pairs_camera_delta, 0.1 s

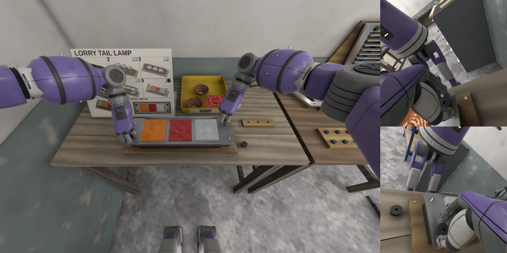R 158 -25 581, 1 58 81, -63 63 -45, 18, tips 12 30 124, 24 62 124, 6 65 125, -10 43 56. L -236 41 534, 1 58 81, -29 -78 56, 18, tips 18 -30 124, 24 -64 125, 5 -62 124, -10 -43 56. Base. Head 0 54. Camera 514, 0 -58 -81

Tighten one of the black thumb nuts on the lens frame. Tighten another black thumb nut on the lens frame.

R: position x=-1 y=-1 z=-1 rotation rx=+0.0 ry=+9.2 rz=+13.7 grip=-18 thumb thumb_x=+13 thumb_y=+21 thumb_z=-8 index index_x=-3 index_y=-8 index_z=-2 middle middle_x=+0 middle_y=-12 middle_z=-5 ring ring_x=+0 ring_y=-1 ring_z=+0 | L: position x=-1 y=+0 z=+0 rotation rx=+0.0 ry=+9.6 rz=+13.4 grip=-15 thumb thumb_x=-10 thumb_y=-19 thumb_z=-7 index index_x=-2 index_y=+14 index_z=-5 middle middle_x=+1 middle_y=+6 middle_z=-3 ring ring_x=+0 ring_y=+0 ring_z=+0 | base forward=+0 left=+0 turn_left=+0.0 | head pan=+0.0 tilt=-0.2
